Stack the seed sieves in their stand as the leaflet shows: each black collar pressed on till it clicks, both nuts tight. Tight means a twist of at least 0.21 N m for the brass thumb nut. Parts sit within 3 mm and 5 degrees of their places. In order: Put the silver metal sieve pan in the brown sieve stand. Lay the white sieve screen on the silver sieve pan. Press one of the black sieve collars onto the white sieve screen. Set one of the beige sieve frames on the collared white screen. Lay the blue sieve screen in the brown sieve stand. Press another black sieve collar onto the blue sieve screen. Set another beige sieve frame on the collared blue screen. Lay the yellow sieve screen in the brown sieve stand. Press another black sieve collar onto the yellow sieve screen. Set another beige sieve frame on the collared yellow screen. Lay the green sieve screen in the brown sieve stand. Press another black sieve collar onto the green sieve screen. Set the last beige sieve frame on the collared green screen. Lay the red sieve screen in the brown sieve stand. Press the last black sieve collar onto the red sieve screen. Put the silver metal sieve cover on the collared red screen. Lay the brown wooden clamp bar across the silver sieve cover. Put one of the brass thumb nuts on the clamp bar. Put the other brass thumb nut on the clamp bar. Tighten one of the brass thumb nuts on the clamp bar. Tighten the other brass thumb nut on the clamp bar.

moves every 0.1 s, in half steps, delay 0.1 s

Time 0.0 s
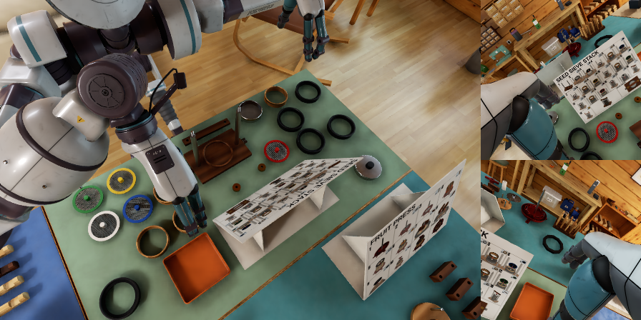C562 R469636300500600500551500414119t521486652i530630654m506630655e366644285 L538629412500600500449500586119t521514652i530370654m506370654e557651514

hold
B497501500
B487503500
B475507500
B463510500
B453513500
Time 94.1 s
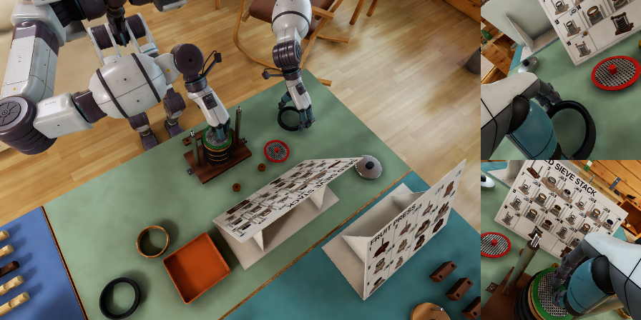C562 R483693377500600500554500416007t521544653i535567654m508575654e364651349 L558725419500600500434500575103t521504653i534380655m509381654e549651553

R498492499t500499500i499508500m500503500 L436438501
R498464499t501497500i499508500m500504500 L417446501501504498500
R496434495t501495500i499506500m500504500e500464500 L408454501501506498500
R480418482500504500500t501491500i500508500m501508500e485452498 L404458499502506501500e503484483
R464420466500508500500t500489500i500510500m501510500e465454497 L404460499502506501500e505478475
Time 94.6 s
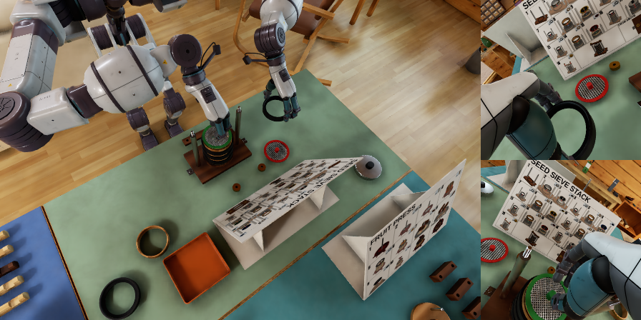C562 R482684376500600500554500416023t521538653i534579654m508582654e364647349 L538710419501600500437501577103t521504653i534380655m509381654e549649553

R450430447500512500500t500488500i500511500m500511500 L402462495502508501500
R439452436501514503500t500488500i500512500m500512500 L399466496502508501500
R437474428502516501500t500488500i500511500m500512500 L401464493502506501500
R436494423500518500500t500488500i500511500m500511500e431500496 L403464489502506501500e510478441
R439518420499518502500t500488500i500511500m500511500e433506497 L403464485501508503500e511468428
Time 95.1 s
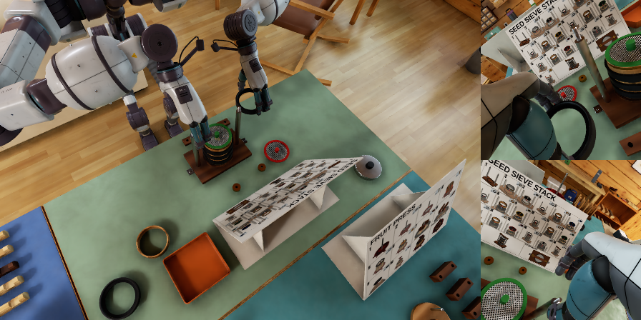C562 R467670360500600501543501410058t521520653i534596654m509600654e350640347 L512700418501600500441501581103t521504653i534380655m509381654e551645543

R445534423499518502500t500488500i500511500m500511500e441516499 L405462481502508501500e506466421
R452550425500518500500t500489500i500511500m500511500e447528500 L407462473502506501500e503464405
R459558426498518499500t500489500i500511500m500511500e453530501 L412464465502504501500e498464393
R460564427497518501500t500489500i500511500m500511500e460530503 L425464446e491460385
R461568430499518502500t500488500i500511500m500511500e464532503 L440466427e487462385
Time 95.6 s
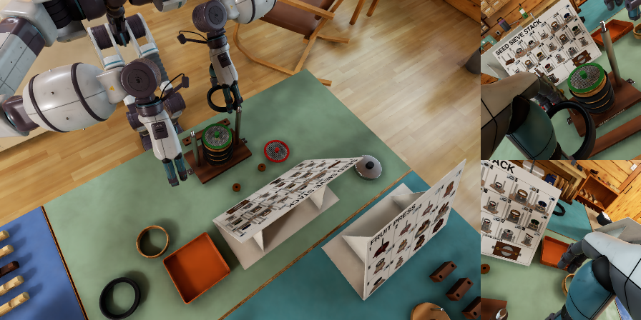C562 R453682339500600500527500404092t521503653i534614654m509617654e334645347 L486689410500600500446500584103t521504653i534380655m509381654e553636520

R464566429500518500500t500489500i500511500m500511500e469532503 L465474411e482468393
R467566429500518500500m500506500e473532503 L489484402500496500500
R468562427498518499500m500502500e477528503 L509494397500494500500
R469562425498518499500m500499500e477528503 L522506404499494502500
R469562425498518499500m500498500e485526503 L525514422497496501500
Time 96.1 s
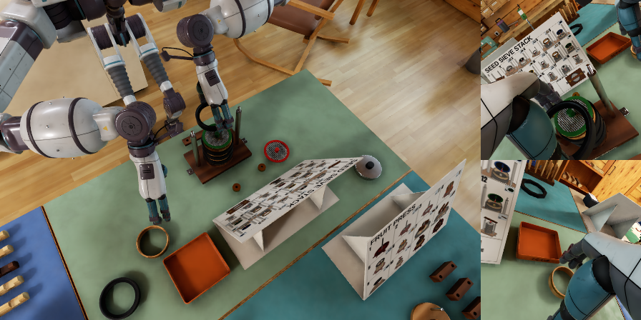C562 R444699319500600501510501400117t521490653i534626654m509628654e326653348 L481685385500600501443499582103t521504653i534380655m509381654e548628491

R470562426497518501500e489526503 L522516444
R470562426497516501500e489524503 L514512471
R472560432498512499500
R476552445
R482540462498502499500 L499498502
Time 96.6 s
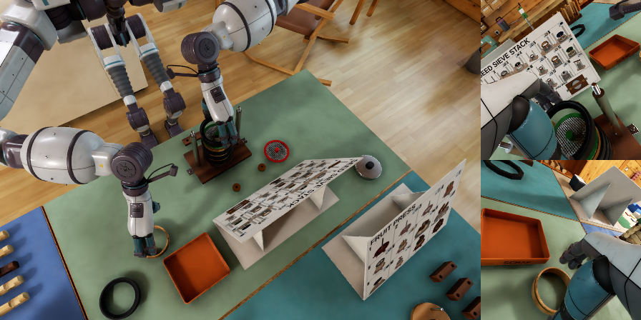C562 R435717298500600501496501400116t521490653i534626654m509627654e323662349 L485687375500600500442499582103t521504653i534380655m509381654e546630484

R492522482
hold
hold
R500498500
R499500497 L500502500
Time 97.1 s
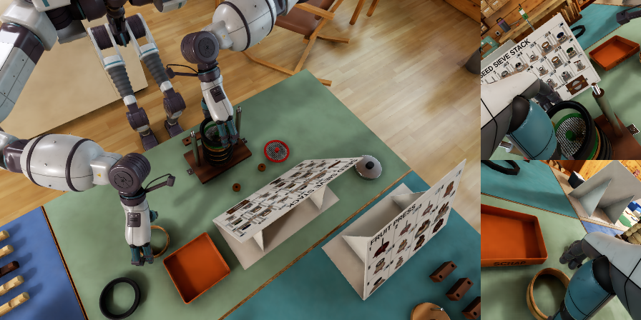C562 R434720296500600500495500400116t521490653i534626654m509627654e322663349 L485687375500600500442500582103t521504653i534380655m509381654e546630484

R501506494500502500500 L500516500
R503512490 L501530503500498500500
R504518493 L501528503
R501520498 L500518500
R498520499 L500512500
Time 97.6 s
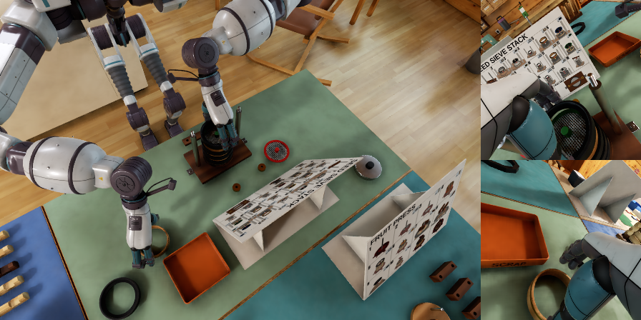C562 R435723294500600500494500400116t521490653i534626654m509627654e323664349 L485692375500600500442500581103t521504653i534380655m509381654e547632484

R498518499t500502500i500497500m500498500 L500514500
R500516500t500506500i500494500m500495500 L500512500
R502510501m500495500e500496500 L500512500
R500504500t500505500i500495500m500495500 L500510500
R500500500t500505500i500495500m500495500 L500508500
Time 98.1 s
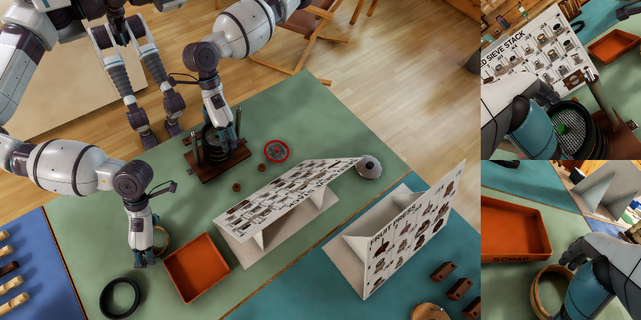C562 R434727294500600500494500400104t521496653i534620654m509622654e323665349 L485695375500600500442500581103t521504653i533380655m509381654e547634484

Rt500506500i500494500m500495500 L500508500
Rt500506500i500495500m500495500
Rt500502500i500499500m500495500
Rt500500501m500495500
Rt500505501i500497501m500499500
Rt500513501i499494501m500497500
Rt500519501i499492501m500495500
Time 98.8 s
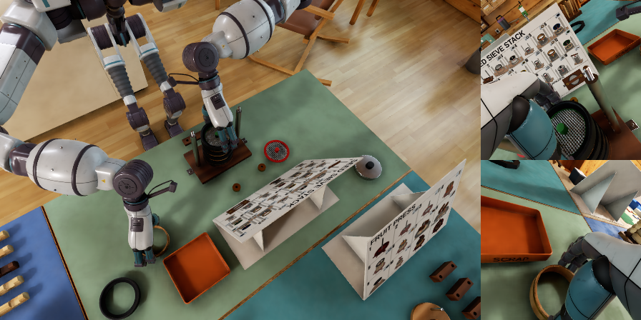C562 R434727294500600500494500400095t521500653i534615655m509615654e323666349 L485696375500600500441500581103t521504653i533380655m509381654e547635484

Rt501518500i499491500m500493500
Lt500488501i500506501m500507500
L500506500t500496500i500502500m500502500
L500504500t500501500i500499500m500499500
hold
L500502500i500499500m500499500
Lt500500501i500499500m500499500
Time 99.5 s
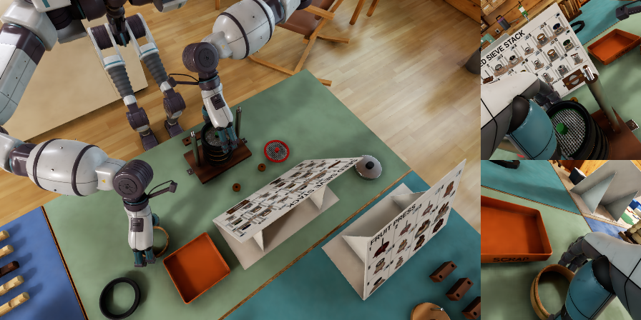C562 R434727294500600500494500400093t521502653i534615654m509616654e323666349 L485696375500600500441500581107t521507653i534378654m509380654e547635484

Lt500502500i500497500m500497500
L500498500t500506499i500494500m500492500
L500492500t501508498i500494500m500491501
L500468500t500505498i500496499m500493500
R500494500 L505446498t500502500e498470508
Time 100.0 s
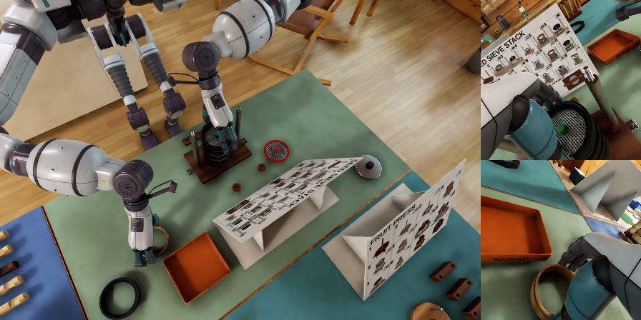C562 R434727294500600500494500400093t521502653i534615654m509616654e323666349 L485695375500600500442500581119t521514652i534371654m509371655e547634484

R501468503e500498500 L527448485500502500500e500472512
R507438508500498500500e502476497 L553466470500506500500t500493502i500499500m500502500e503490515
R522424526500494500500e507462495 L579488462500508500500t500489501i500502499m500506500e505506524
R539422545500488500500e515464494 L596504460500508500500t500486501i500505499m500509500e510516526
R549432560502484501500e526474494 L601524476500510500500t500488500i500509499m500510500e513524537
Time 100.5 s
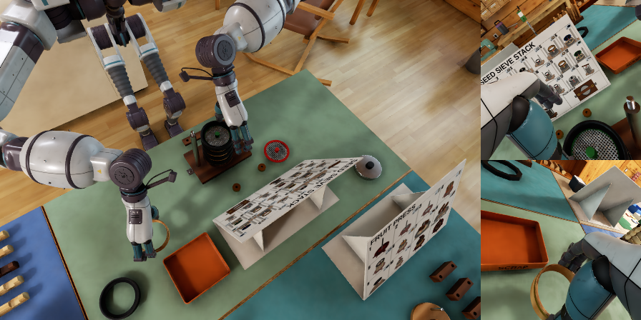C562 R439712300501600500499500400092t521502653i534615654m509616654e324659348 L501685367500600501446499584107t522503653i533378655m509375654e548631489

R554444567502484501500e531478494 L599540496497510501500t500489500i500509500m500511500e516532553
R559448570500484500500e538478494 L590552519497510501500t500489500i500510500m500511500e516536569
R561450571500484500500e540478495 L581562539498512499500t500489500i500510500m500511500e516538578
R563452572502484501500e549478495 L576570549498512499500t500489500i500511500m500511500e515540580
R564454570502484501500e552478497 L571570549497510501500t500489500i500511500m500511500e513536576
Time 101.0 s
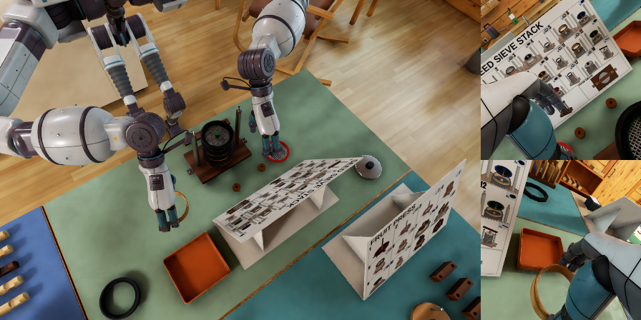C562 R453699317500600499513499401092t521502653i534615654m509616654e332655347 L523698372500600501454499589077t521488653i533392655m509390654e552639502

R565458568502484501500e554480498 L570576544499508502500t500490500i500511500m500511500
R566456567500484500500e557478500 L565576536500506500500t500491500i500511500m501511500
R564460570500484500500e559480501 L549570527t500492500i500511500m501511500
R565460573502484501500e563480503 L532554516498502499500t500492500i500511500m500511500
R561464575503482499500e557482504 L518532508t500492500i500505500m500511500
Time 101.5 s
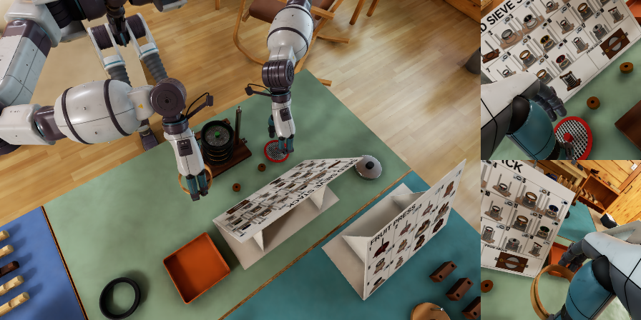C562 R471687336500600500528500404092t521502653i534615654m509616654e347649347 L539717382500600501460499592045t521474653i533410655m509407654e554647517

R556470580501480498500e552484506 Lt500498500i500505500m500505500
R545478587500478500500e543486506 Lt500498500i500503500m500504500
R537486594500478500500e538492505 Li500502500m500501500
R525498599501478498500e529498505 Lt500494499i500503499m500503499
R511508598503480499500 Lt500498500i500501500m500501500
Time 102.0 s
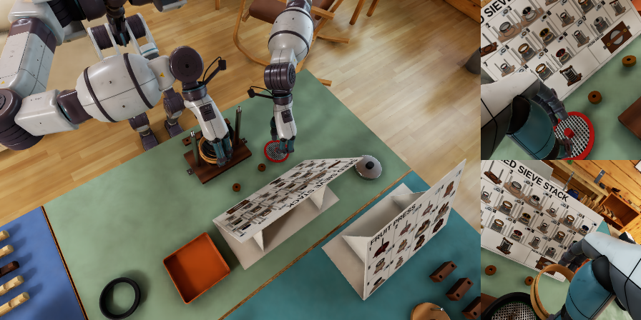C562 R484681360500600500546500411092t521502653i534615654m509616654e361644348 L540720382500600500460500592033t521469653i533416655m509416654e554649519

R498512581502486501500 Lt500497500i500502500m500502500
R490512559500492500500 Lt501494498i500504499m500504499
R491506532 Lt500501500i500499500m500499500
hold
Lm500497501
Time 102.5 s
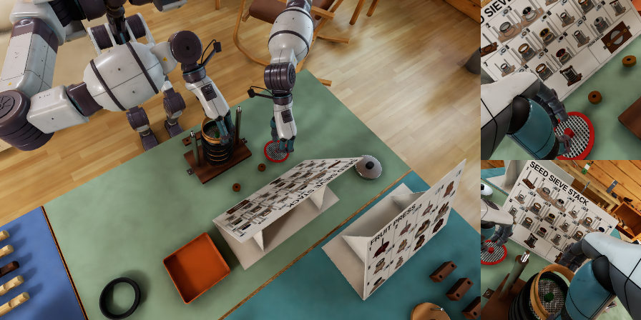C562 R483683376500600499554499416092t521502653i534615654m509616654e365646349 L540720382500600500460500592025t522464652i533419654m509418654e554649519

R501502498502500501500
R500504500 L500502500
R500514500 L506510494
R502526501 L509520489
R502526501 L507530492
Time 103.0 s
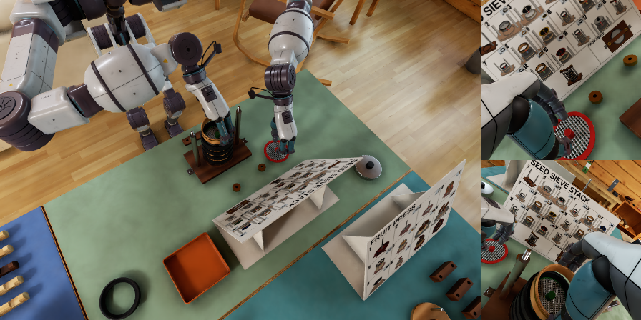C562 R483685376500600500554500416092t521502653i534615654m509616654e365647349 L541721382500600500460500592031t521467653i533417654m509416654e554649518

R500518500e498506499 L504534497t500498500i500501500m500502500
R500510500e498500499 L502522501t500495500i500504500m500505500
R499508502e500504500 L499510502
R500508500e500502500 Lt500496500i500504500m500505500
R500510500 L500502500t500497500i500504500m500505500
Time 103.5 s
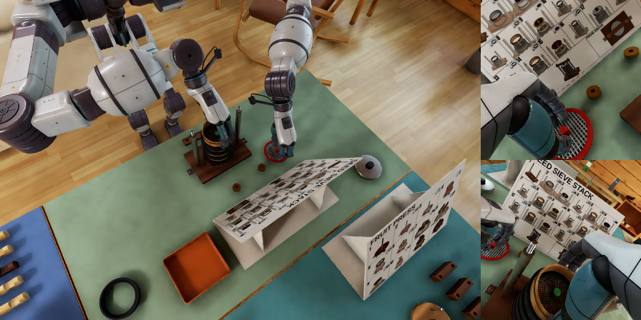C562 R483690377500600500554500416092t521503653i534615654m509616654e365649349 L542727381500600500460500592022t521463653i533420654m509421654e554652517

R500508500 Lt500497500i500504500m500505500
R500504500 Lt500497500i500505500m500505500
Lt500496500i500505500m500505500
Lt500496500i500505500m500505500
Lt500496500i500505500m500505500
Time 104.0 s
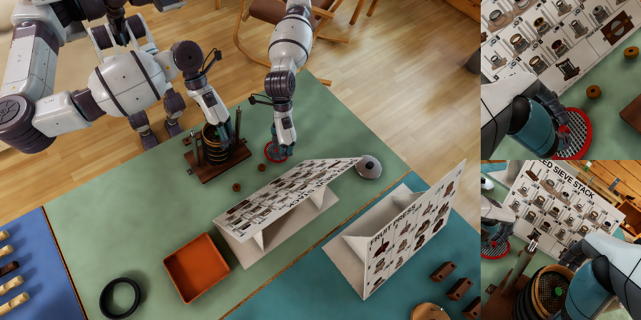C562 R483691377500600500554500416092t521502653i534615654m509616654e365650349 L542727381500600500460500592010t522458653i533427655m509429655e554652517

Lt500501500i501500500m500505500
Lt500499500i500501500m500502500
Lt500494498i499504498m500502498
Rt501512501i500493501m500494500 Lt501489497i499506498m499503497
Rt500504500i500498500m500498500 Lt501489497i499506498
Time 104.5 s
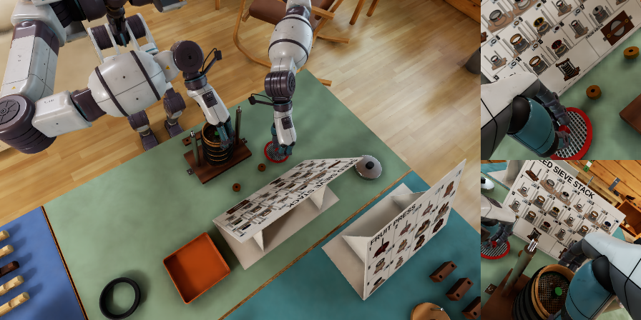C562 R483691377500600500554500416092t521502653i534615654m509616654e365650349 L542727381500600500460500592007t521457653i534429655m509433654e554652517

R500500500t500499500i500501500m500501500
hold
R500498500i500501500m500501500 Li499507498m500502500
Rt500499500i500501500m500501500
Rt500497500i500503500m500503500
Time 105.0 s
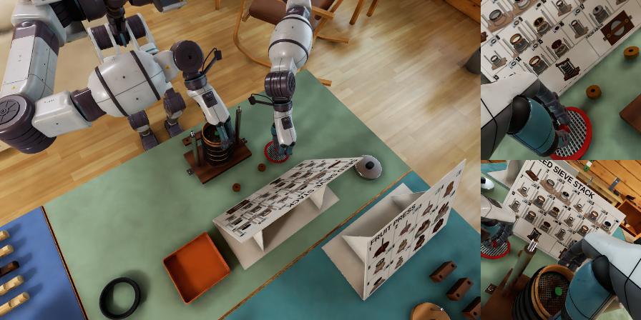C562 R483691377500600500554500416096t521500653i534616654m509617654e365650349 L542727381500600500460500592004t521456653i534428655m508434653e554652517

R501498498t500493500i500506500m500507500
R501492498t500499500i500501500m500501500
R500466500t500498500i500502500m500503500
R496440495t500496500i499504500m500504500
R483432477500498500500t500492499i499506500m500509500e474462497
